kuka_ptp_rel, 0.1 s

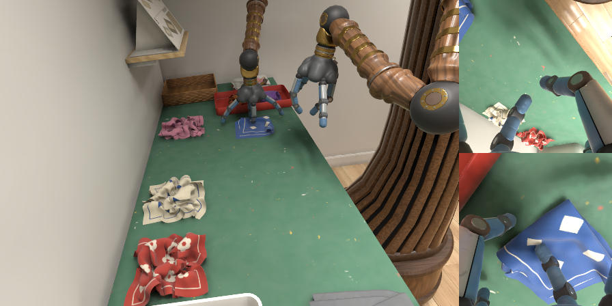R joints 41 79 -131 101 65 -59 -18, 571 -237 21, 0 -10 -100, -1 100 -10, 47, tips 0 -54 185, 136 0 163, 0 12 179, -137 0 163. L joints 63 45 -116 142 28 -109 76, 421 110 199, 26 0 -97, -97 -1 -26, 26, tips 0 23 179, 146 0 157, 0 -23 179, -146 0 157. Torso joints 478. Base. Camera 705 1048 644, -1 -85 -52, -99 7 -10

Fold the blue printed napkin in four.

R: GRIP(43.6)
R: SET_thumb({thumb_x 0.0, thumb_y 8.3, thumb_z -2.0})
L: GRIP(25.9)
